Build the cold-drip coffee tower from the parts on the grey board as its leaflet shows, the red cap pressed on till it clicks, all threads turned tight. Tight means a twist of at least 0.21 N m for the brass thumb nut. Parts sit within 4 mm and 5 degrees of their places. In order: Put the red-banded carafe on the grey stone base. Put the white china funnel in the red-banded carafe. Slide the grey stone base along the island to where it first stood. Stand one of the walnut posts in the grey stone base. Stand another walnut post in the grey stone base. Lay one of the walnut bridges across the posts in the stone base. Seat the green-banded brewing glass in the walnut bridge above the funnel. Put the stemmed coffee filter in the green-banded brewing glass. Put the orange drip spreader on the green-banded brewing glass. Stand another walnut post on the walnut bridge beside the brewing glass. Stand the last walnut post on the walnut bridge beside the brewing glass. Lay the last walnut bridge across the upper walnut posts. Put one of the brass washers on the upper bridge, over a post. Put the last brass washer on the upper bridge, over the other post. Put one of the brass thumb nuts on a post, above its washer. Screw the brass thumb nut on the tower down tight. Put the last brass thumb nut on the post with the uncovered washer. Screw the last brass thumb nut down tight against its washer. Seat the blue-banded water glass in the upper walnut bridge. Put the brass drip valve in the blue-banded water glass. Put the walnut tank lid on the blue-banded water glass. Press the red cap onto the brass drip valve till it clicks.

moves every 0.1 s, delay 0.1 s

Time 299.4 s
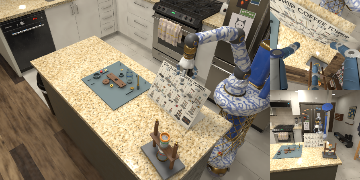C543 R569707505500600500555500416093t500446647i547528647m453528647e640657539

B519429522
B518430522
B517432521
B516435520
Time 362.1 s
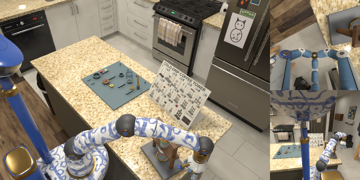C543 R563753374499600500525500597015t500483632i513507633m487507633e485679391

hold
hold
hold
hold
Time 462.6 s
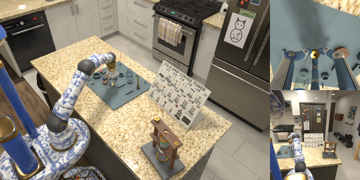C543 R452774564500600501460499591021t500482646i516510647m483510646e425679491

R519462443499505500500t500511495i486492492m514492492
R520461442499505500500t500512495i485492492m515492492
R520461441499506500500
R520461442499506500500
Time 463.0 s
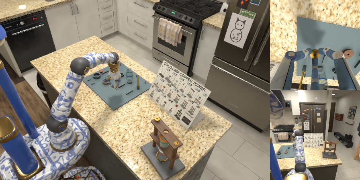C543 R459759542501600501466499594021t500482646i516509646m483509646e422663473

R520461442499506501500
R520462441499507501500
R520463441499507501500
R521463441499506500500
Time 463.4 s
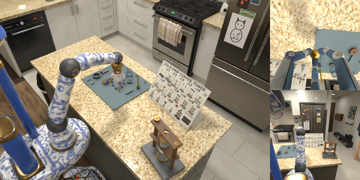C543 R468741514501600501476499597021t500482646i516509646m483510646e414654457

R521464440499506500500
R521465439499506500500
R521465439499506501500
R521466439499506500500
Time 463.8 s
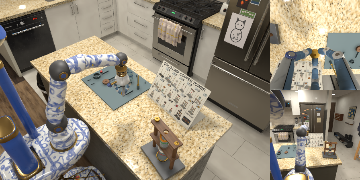C543 R476726489501600502485499599021t500482646i516509646m483510646e407650447

R521467440499505500500
R519468444499504500500
R517471450499503500500
R513478462
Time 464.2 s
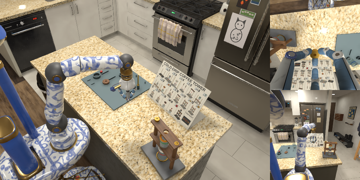C543 R484712465501600502492498600021t500482646i516509646m483510646e405649443

R509485475
R504492488
Rt500508496i490494495m510494495
hold
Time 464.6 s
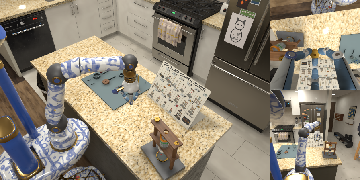C543 R487705453501600501493499600021t500482646i516509646m483510646e407650441

hold
hold
B500494500
R500499500 B500484500
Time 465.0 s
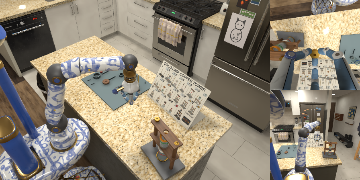C543 R487705453501600501493499600021t500482646i516509646m483510646e407650441

B500472500
B500463500
R501500499 B500456501
B500452501
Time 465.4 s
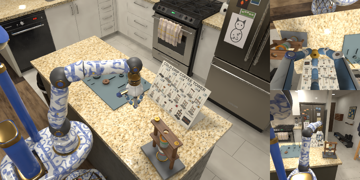C543 R494705445501600501493499600021t500482646i516509646m483510646e414650433

B500451500
B500453500
B500458500
B500466500
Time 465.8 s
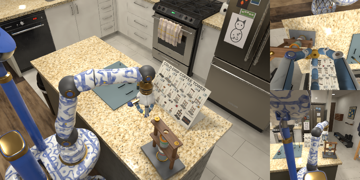C543 R506705432501600501493499600021t500482646i516509646m483510646e427650418

B500477500
B500489500
hold
hold
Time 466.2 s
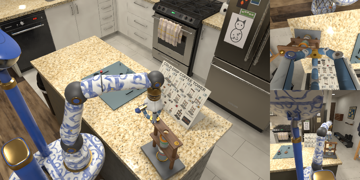C543 R514705422500600501493499600021t500482646i516509646m483509646e433650410

hold
hold
hold
R509500492
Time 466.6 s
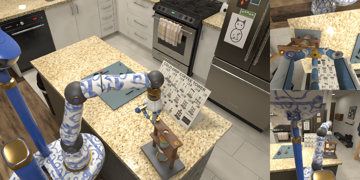C543 R514705422501600501493499600021t500482646i516509646m483510646e433650410

R520500482500501500500
R534501470500503500500
R543501462500503500500t500509496i490493495m512494494
R547502458500504500500
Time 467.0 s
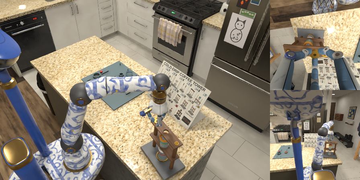C543 R521705416500600501495499600021t500482646i516509646m483510646e441652410

R545502460500504500500t500511495i488493494m513493493
R535501468t500512495i487492493m514492493
R524501478i486492493m515492493
R511500489
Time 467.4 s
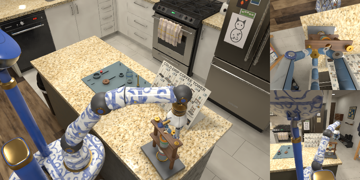C543 R539705400499600501499499600021t500482646i516509646m483510646e460662405

Rm515491492
R500499500t500508497i490494496m510494495
hold
Ri490494495
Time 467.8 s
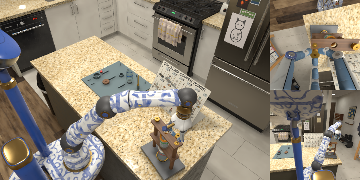C543 R541705397500600501499499600021t500482646i517509647m483510646e464664404

hold
hold
R500508500
R500517500
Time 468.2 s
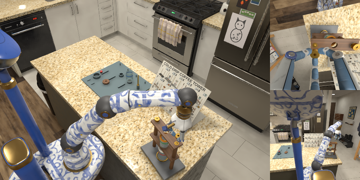C543 R542705397500600501499499600021t500482647i517509647m483510646e464664404

R500519501500501499500
R500516501t500510495i488494494m512493494
R500510500t500511495i486493493m513492493
Rt500510495i488494494m512493494
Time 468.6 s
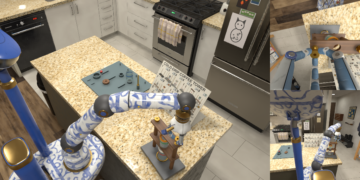C543 R542713397501600501500499600021t500482647i516509647m483510646e462663404

Rt500508497i490494495m510493495
hold
hold
R500502500
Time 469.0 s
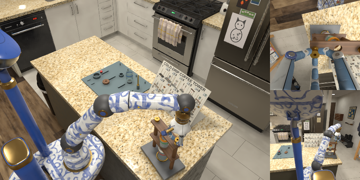C543 R542714397501600501500499600021t500482647i516509647m483509646e462663404

R499504500
R499504500500499500500
R500504500
R500504500
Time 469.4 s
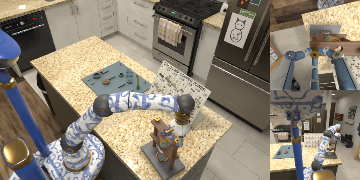C543 R542715397501600501500499600022t500481647i516509647m483509646e461662404

R500505500500500501500
R500504500
R500504499
R500500500t500511495i488493494m513493493
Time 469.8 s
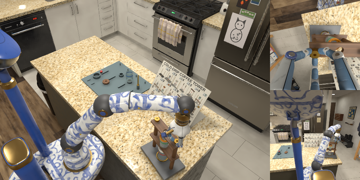C543 R542717397500600501499499600021t500482647i516509647m483510646e462663404

hold
hold
hold
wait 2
R500500499500524500500t499508496i490495495m511493495
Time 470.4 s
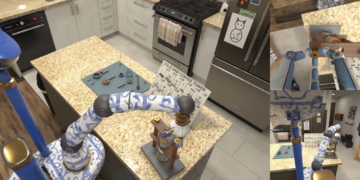C543 R542717397500600501499499600021t500482646i516509646m483510646e462663404

R500500499500548500500
R500500500500558500500t499509496i489494495m511492494
R500500500500559500500t499510496i487493494m513491493
R500500500500559500500t499511495i485492492m514490492
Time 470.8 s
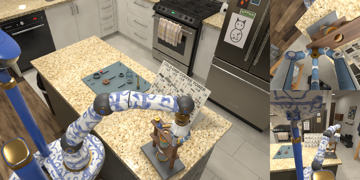C543 R542717397501600501560499580021t500482646i517509647m483510646e461663406

R500500500500559500500m515490492
R501500499500559500500
R501500499501559500500
R500500499501559500500
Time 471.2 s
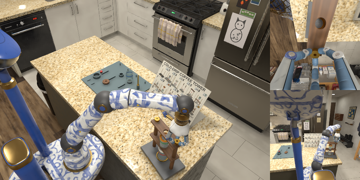C543 R542717397501600500600499507021t500482646i517509646m484510646e461663410

R500500499500559501500
R501500499500559501500
R501500499500559500500i483494492m513489492
R500500499500559500500
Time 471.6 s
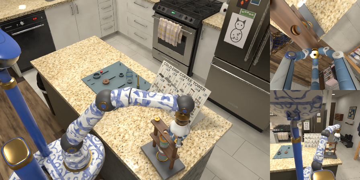C543 R542717397501600500571499430021t500482646i517508646m484510646e462664413

R500500499500559500500
R500500499500559500500
R500500499500559500500
R500500498500559501500t500513495i485493493m514491493
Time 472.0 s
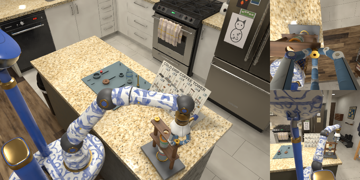C543 R542717397501600499493499400021t500481646i516509646m483509646e463665416

R500500498500559500500
R500500499500559500500
R500500499500559500500
R500500499500559501500
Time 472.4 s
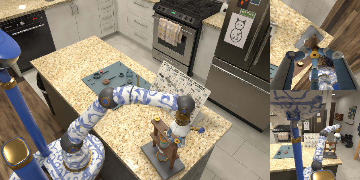C543 R542717397500600500420500440021t500482647i515509646m483509646e465666419

R500500498500555501500
R500500499500535500500
R500500499500514500500t499512494i487493493m516491491
hold
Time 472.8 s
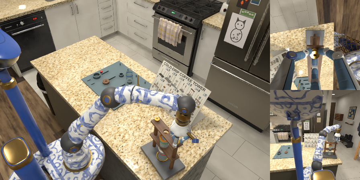C543 R542717397500600500400500498021t500482647i515509646m482509647e466668422

hold
Rt499509496i490494495m512493494
Rt500503499i497498499m504497499
Rt500499500i501500500m499500500
Rt500499500i501501500
Rt500498500i502501500m499501500
Rt500498500i502501500m499501500
Rt500495500i505502500m497503500
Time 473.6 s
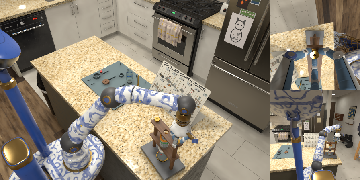C543 R542717397499600500400499499025t500480647i516510647m480510647e466668422

Rm497503499
hold
Rm501500500
hold
R500500501
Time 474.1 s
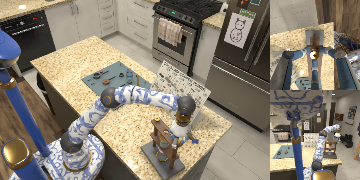C543 R542717397499600500400499499034t500475647i521512647m477513647e466668422

R499500501500496500500
R499500501500477500500
R499500501500456500500
R500500500500445500500
